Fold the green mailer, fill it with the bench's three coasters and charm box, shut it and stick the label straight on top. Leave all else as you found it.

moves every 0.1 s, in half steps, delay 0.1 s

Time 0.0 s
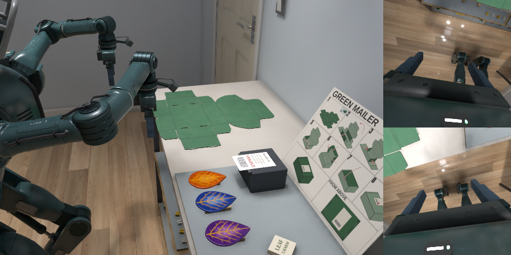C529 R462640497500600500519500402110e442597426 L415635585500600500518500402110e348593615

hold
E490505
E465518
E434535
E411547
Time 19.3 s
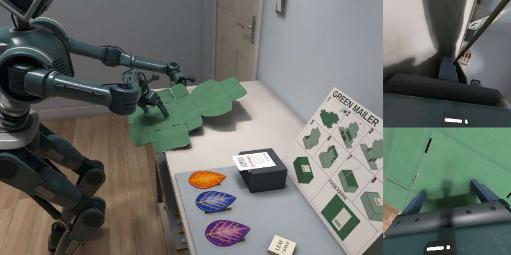C529 R458674588535589529578489439110e444616497 L491670614535533412507406467000e400634659

R500526498496500532500
R500528498498500532500
R500530498500500524500
R498532498504498516500
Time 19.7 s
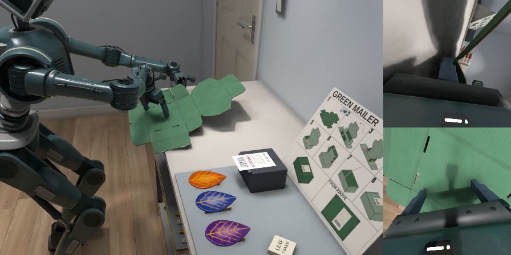C529 R459673588520595524579499438109e444613500 L491670614534534413507406466000e400634659

hold
hold
hold
L490478496488512502500
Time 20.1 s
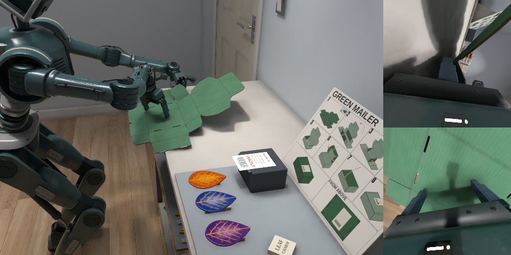C529 R459673588519595524579500439109e444613500 L491670614534534413507406466000e400634659

L476460492482522504500
L462452488484522504500
R498530498 L452458487488518502500
L444474487498508502500e451500559
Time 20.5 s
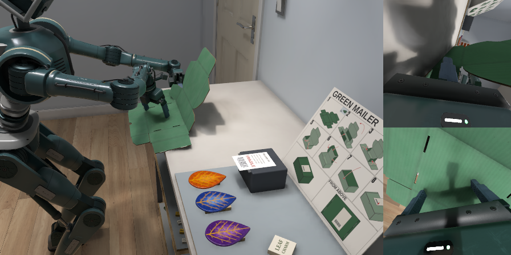C529 R459673588519595524579499439109e445613500 L485663612521527406505404474000e401633658

L446492491510496502500
L472502516518494502500
L506510538522494504500
L525520550528494504500
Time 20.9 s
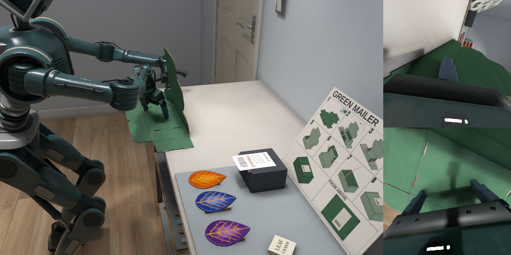C529 R458674588517595524579501439109e444613500 L477661613523534409506406467000e391632670

L527526558534492504500
L525526556536490504500
L515520548536492502500
L486506532528498504500
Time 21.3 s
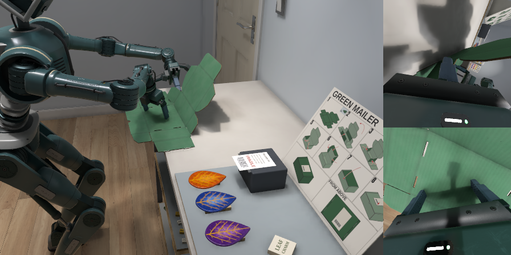C529 R458674588517595525579501439109e444614500 L482665624527556421511417445000e393626672

L458492512522500506500
L450490489520502508500e472466536
L456490468520504508500
L477488454520502506500
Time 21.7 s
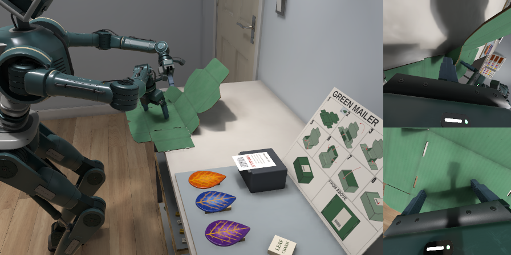C529 R458674588517595525579501439109e444614500 L473663625524570432515429432000e388619678

L495486448520498502500
L513486448522496500500
L529490450522496498500
L538498454520496498500
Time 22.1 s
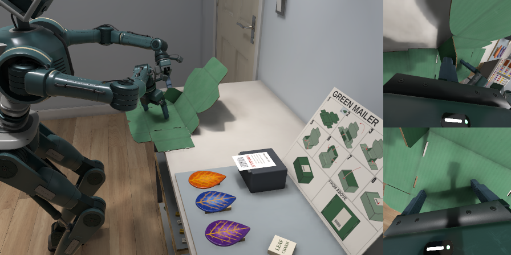C529 R458674588517595525579501439109e444614500 L472660614524580445517441421000e391613677

L544508458518496498500
L548518463518496498500e549482449
L550528469518496498500
L546538476516498498500
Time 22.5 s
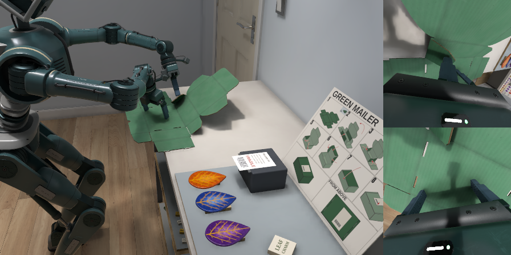C529 R458674588517595525579501439109e444614500 L482662605527587458518453414000e402609667

L540546482512498498500
L524532490
L508512496502500500500
hold
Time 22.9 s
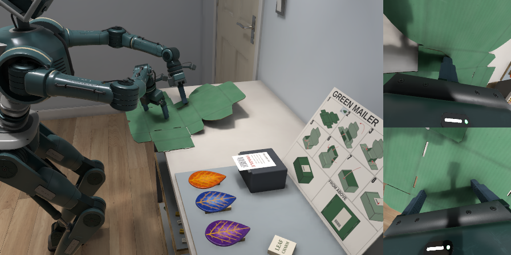C529 R458674588517595525579501439109e444614500 L488669602528589465519459411000e409610658

hold
hold
hold
L504506500
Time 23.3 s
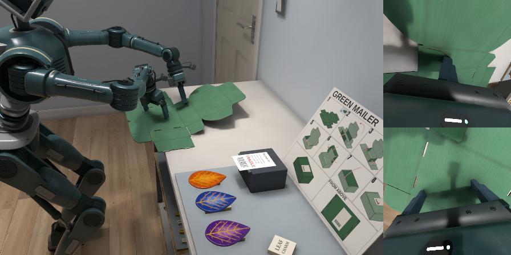C529 R458674588517595525579501439109e444614500 L488669602528590465519460410000e409610657

hold
L504506500
hold
hold
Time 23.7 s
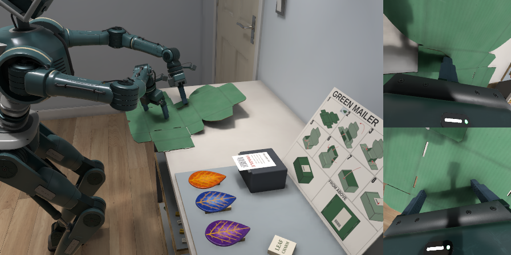C529 R458674588517595525579501439109e444614500 L489669602528590465519460411000e409610657

hold
L478478518490496502500
L454452538484492502500
R502524496502500506500 L447444559492492500500
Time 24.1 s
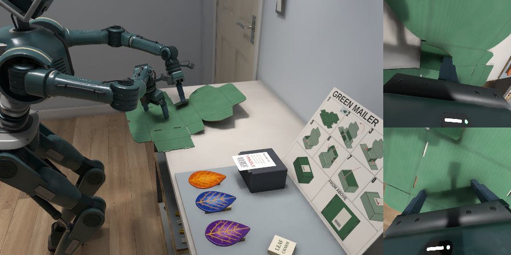C529 R458674588517595525579502439109e444614500 L485666604528588462521456413000e407610660

R504518496502500506460 L449452565502494500500e447464565
R504496496504504510460 L445472557508494500500e445470557
R506472496506510512460 L436496539512496498500e443484551
R508472496506518514460 L420518511508496494500e448494543
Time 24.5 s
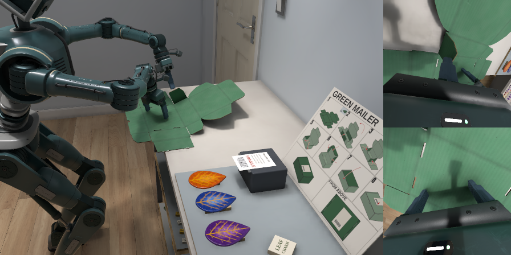C529 R459673587515596525578504437093e444613500 L473657616531588465525457413000e395604675

R510488494504524516460 L410530487504496494500
R512500492504528516460 L410530469504498496500
R512500494504528514460 L412524455504498496500
R512502494504528514460 L413522447
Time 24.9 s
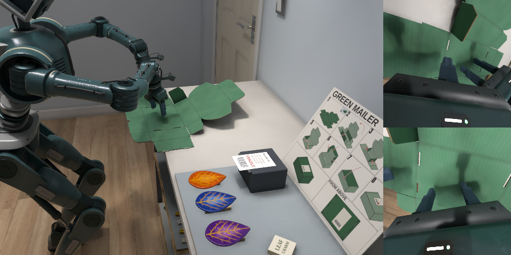C529 R461670586509596525563514424057e444613499 L453663612536588470525460412000e384604683

R512502494502528516460 L413522445504500500500
R512504494502528516460 L413520445506500500500e512510492
R512502494504528514465 L413520445504498498500e518514486
R512502494504528514500 L417522447504498498500e524526482
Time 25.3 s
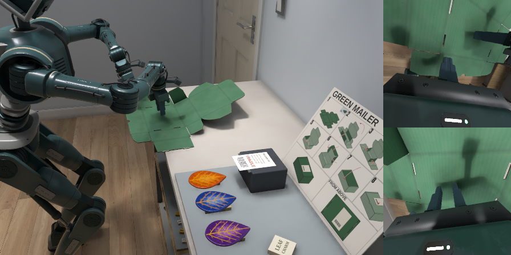C529 R464671585503597526544522413021e444615498 L434667600537589473525463411000e384607683

R510506494502524514500 L425528451504498496500e530538472
R508516496500516508500 L456552464502496490500e524552472
R504526498500508502500 L490578480502494484500e512566472
R500530500 L510594490502492480500e500576474
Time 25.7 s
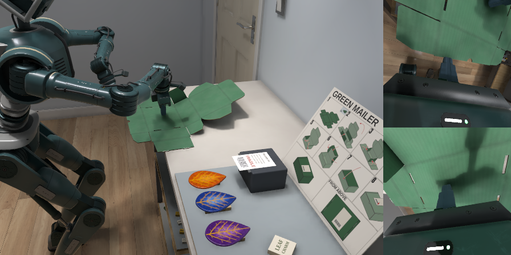C529 R466673584500596527528526407000e444616498 L421676591543587476525463410000e389615678

R500524500 L522590494502490476500e490578478
R500524500 L534562502500488472500e486562482
L542520508498488472500
L528480506500494484500
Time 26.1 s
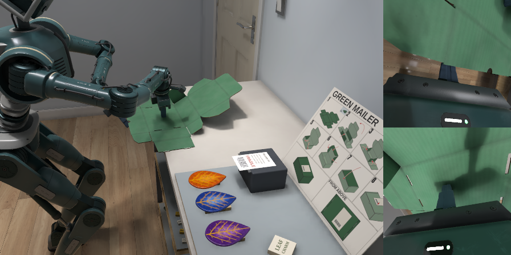C529 R466675584500596527527526407000e443618498 L427692590561577482525459412000e388630673

L508454502500500498500
L496440500500504508500e514458510
L494436500500506512500e516448510
L506434500498506514500e512442516
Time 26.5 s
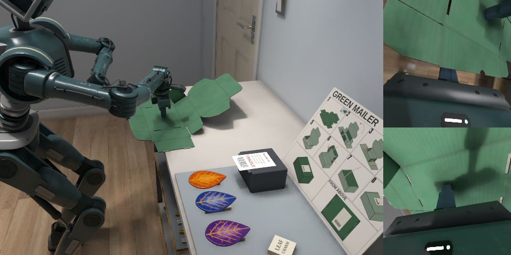C529 R466675584500596527527526407000e443618498 L428682591561577482525459412000e389627674

L520436504496508516500
L530442508492508516500
L540448510490508514500
L552458513490508514500
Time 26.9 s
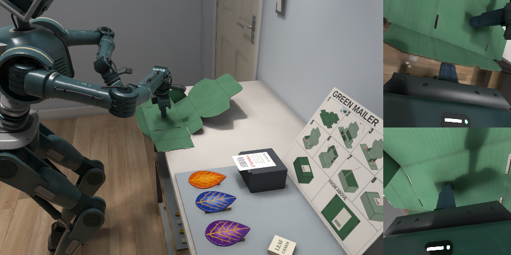C529 R466675584501596528527526407000e443618498 L431669592550583475525459412000e389615678

L560468515490506514500
L566480519490506512500
R496520496498498502500 L560494521494506510500
L512500526498500502500e484490512
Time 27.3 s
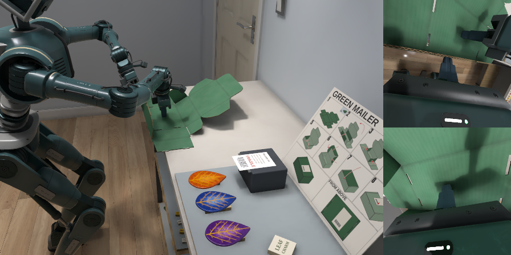C529 R466675584501596528527527407000e443618498 L443664595540585467524455414000e388608680

L462498534504496492500e458494530
L444502541504496490500e442500535
L451512547502496494500e436502535
L461516552
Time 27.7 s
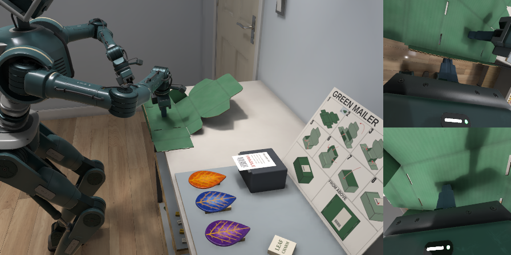C529 R466675584501596528527527408000e443618498 L435664603544584469524456414000e380607685

L473516554
L493508552502502504500
L516500544500502506500
L538492528500502508500
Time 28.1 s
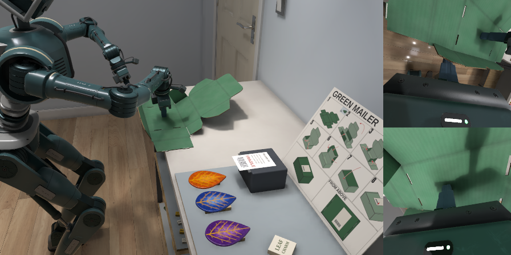C529 R466675584501596528527527408000e443618498 L431666613543585469524456413000e367606691

L548486513500504510500
L550484491500504510500
L546484474500504510500
L536484458502504510500e564484471
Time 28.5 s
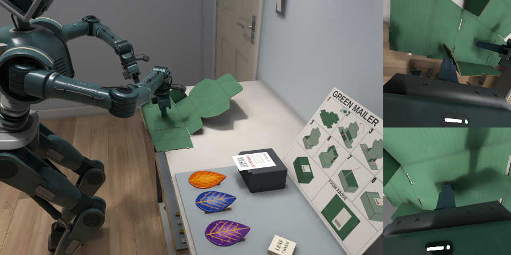C529 R466675584500596528527527408000e443618498 L441663614536588467525457413000e372604690

L523484448502504510500
L509490442502504510500
L497498440502504510500
L485508440502504510500
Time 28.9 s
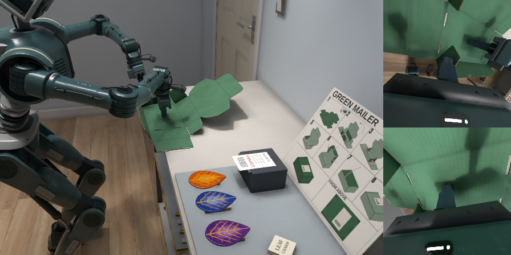C529 R466675584500596528527527408000e443618498 L445661603527591468525461412000e385602683

L477518444502504508500
L473530452500502508500
L472534462500502506500
L480524478
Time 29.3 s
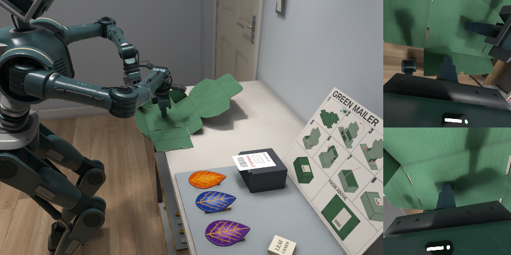C529 R466675584500596528527527408000e443618498 L439665592521592468526463411000e394603676

hold
hold
hold
hold
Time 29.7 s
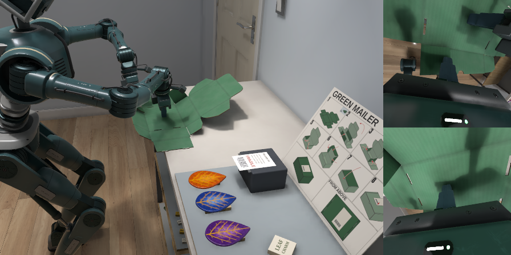C529 R466675584500596528527527408000e443618498 L438667590520593468525464410000e395605675

hold
L502498500
hold
L500500500
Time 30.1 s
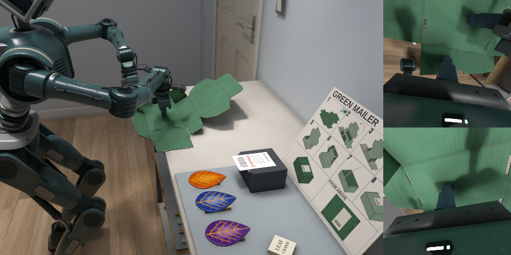C529 R466675584500596528527527408000e443618498 L438667590520593468525464410000e395605675

hold
hold
R500480482 L518478530500500496500e482480518
R508446464502500502500 L531454562498500492500
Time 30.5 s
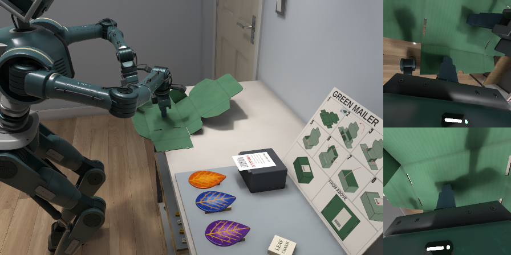C529 R466674584500596528527527408000e443618498 L438666590520593468525463410000e395605675

R529438450514502500500 L523448582496500490500
R541458436522504500500e483492422 L511454580498498490500
R549472429528504500500e473502414 L524462532504500494500
R553478425532506502500e467510418 L542470476510502500500
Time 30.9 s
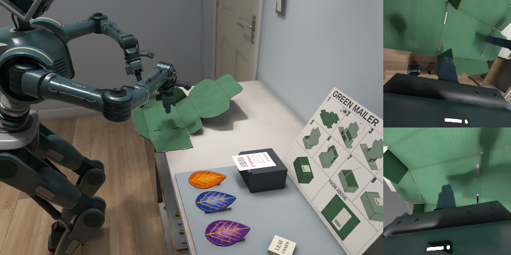C529 R473663572500592539525537411000e442614485 L443655607528590467523461411000e383600684

R555482421532506502500 L555488443514504506500
R555480423532506500500 L559508435512504506500
R553480427532506500500 L559538439508502502500
R555486429528506500500 L559564447e557526437
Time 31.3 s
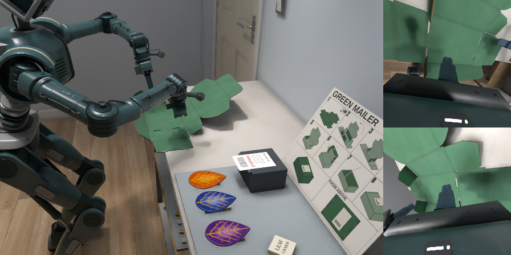C529 R485659555501580560521559422000e434617469 L455654595524594474521469407000e397597673

R559508441520504500500e488504486 L559574453e547534438
R564530455514502500500e506520516 L552576457e539540442
R568550471 L532568472e520538464
R562562483 L512552492e506528486
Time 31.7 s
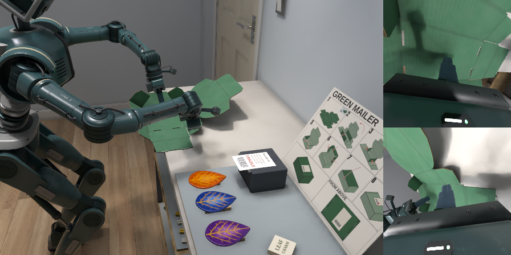C529 R499662543503570571518570431000e431620466 L467670585523594475521470407000e409604659

R540556502500500500500 L502540500e500520496
R516548520 L500528500e498514500
R504528528 L500522500
R498510530500500502500
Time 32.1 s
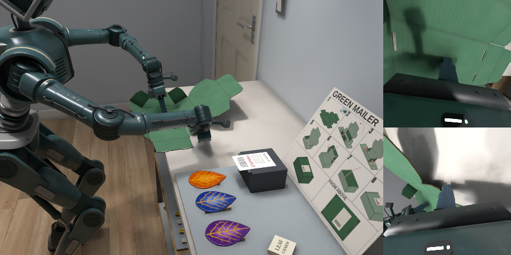C529 R506673544502570572518570431000e436625477 L467675584525594475521469407000e410608657

R496490522508494508500
R490474520518488514500
R476464518514490512500
R466464506502494508500
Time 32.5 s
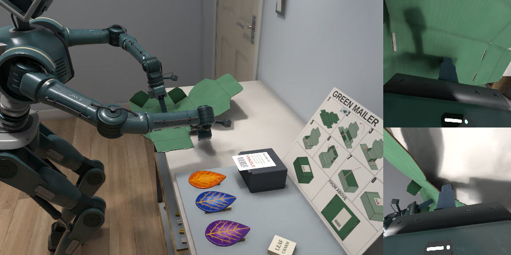C529 R504669548494564576517576437000e437626481 L468675584524594475521469407000e410608656

R456470502492496504500
R450474503488496500500
R446482505488496500500
R446488509488496498500
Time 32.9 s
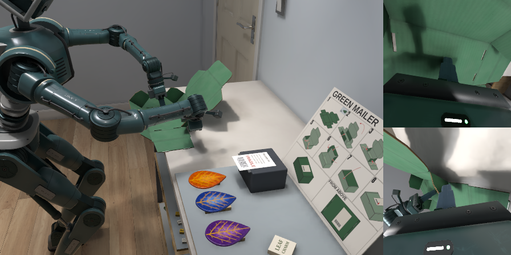C529 R494663549491569572518572433000e434624473 L468675584524594475521469407000e410608657

R456490518488494492500
R470490526486488486500
R484488534486484480500e512478508
R492488540488482476500 L498522500
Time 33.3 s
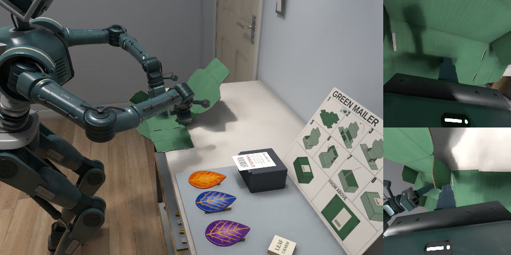C529 R485660553493576564528563428000e432621468 L468675584524594475521469407000e410608656

R502492544488482474500
R509498548486480476500
R515504548484480476500
R522510546486480476500
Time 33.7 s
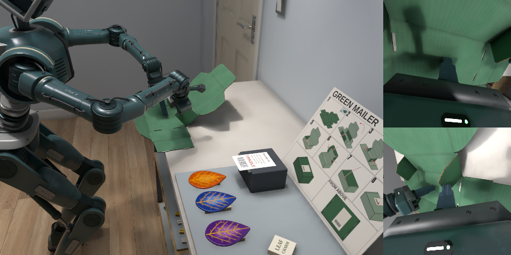C529 R485659563500583556550548428000e437618474 L468675584525594475521469407000e410608657

R526518544486480478500
R528526542486480478500
R530536538486478480500
R528540532488480482500
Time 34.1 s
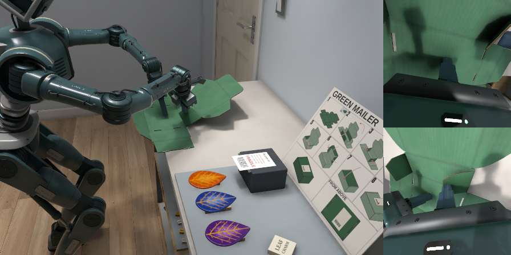C529 R490663573507588547568530433000e441617485 L468675584525594475521469407000e410608657

R518528518492488490500
R506512504498496496500
hold
R502502498
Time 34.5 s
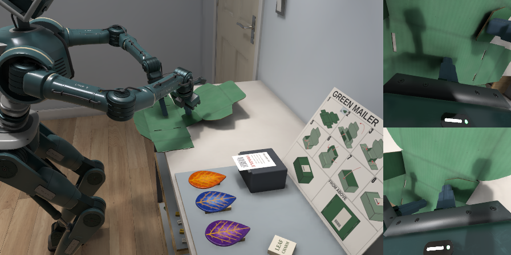C529 R493667576510589544575522437000e443618492 L468675584525594475521469407000e410608657

hold
hold
R504504500
R506504500
